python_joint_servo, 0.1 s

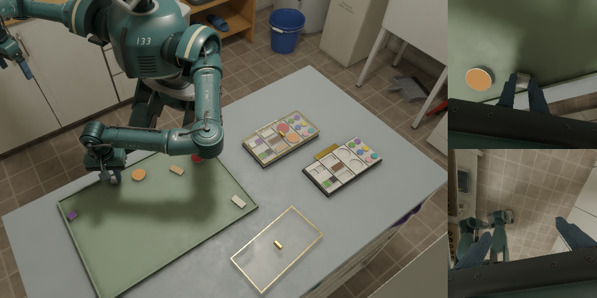R joints 52 83 -24 125 -77 115 -137, 310 -367 170, 0 0 -100, 0 -100 0, 110. L joints 84 35 -86 103 85 -91 99, 447 120 32, 0 0 -100, 52 -86 0, 21. Torso joints 337. Base. Camera 812 702 958, -54 -28 -79, -47 88 0
right.servo_j([0.905, 1.443, -0.426, 2.185, -1.346, 2.008, -2.397])
right.gripper.move(0.110)
left.servo_j([1.466, 0.608, -1.507, 1.794, 1.488, -1.593, 1.724])
left.gripper.move(0.021)
torso.move(0.337)
base.move(0.000, 0.000, 0.000)

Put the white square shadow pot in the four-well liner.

right.servo_j([0.905, 1.443, -0.426, 2.185, -1.346, 2.009, -2.395])
left.servo_j([1.497, 0.653, -1.477, 1.840, 1.528, -1.633, 1.734])
left.gripper.move(0.013)
